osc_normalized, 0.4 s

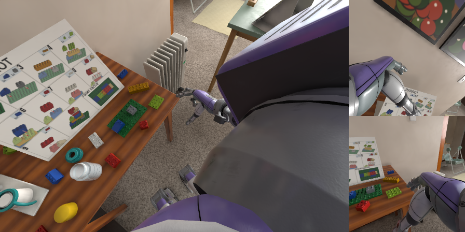R 281 -220 72, 36 52 -77, 90 -41 14, 96, tips 15 -12 123, 24 106 124, 7 106 125, -10 40 66. L 418 336 454, 41 -83 -39, -90 -43 -4, 96, tips 15 12 123, 24 -105 124, 6 -106 125, -10 -40 66. Base. Head -40 66. Camera 121 -38 538, 31 -26 -91, -64 -77 0

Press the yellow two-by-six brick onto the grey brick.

[0.343, 0.090, 0.039, -0.247, 0.175, 0.002, -0.37, 0.000, 0.132, 0.009, -0.001, -0.120, 0.006, 0.000, -0.107, 0.001, 0.000, 0.000, 0.000, 0.000, 0.000, 0.000, 0.000, 0.000, 0.000, -1.00, 0.000, 0.000, 0.000, 0.000, 0.000, 0.000, 0.000, 0.000, 0.000, 0.000, 0.000, 0.000, 0.000, 0.000, 0.000, 0.000, 0.000]
